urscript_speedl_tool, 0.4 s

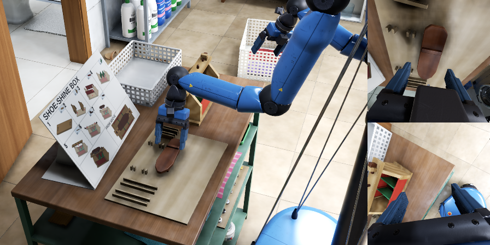R 320 951 1679, -37 91 20, 90 29 33, 94. L -40 1069 1270, -12 94 -32, 94 0 -34, 76. Base. Camera 1152, 0 61 79, 100 -1 0

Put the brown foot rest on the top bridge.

speedl(in_tool([0.000, 0.000, 0.000, 0.00, 0.00, 0.00]), a=5) # right
rq_move(0) # right
speedl(in_tool([0.021, -0.002, 0.059, 0.00, 0.00, 0.00]), a=5) # left
rq_move(48) # left
set_base([0.000, 0.000, 0.000])
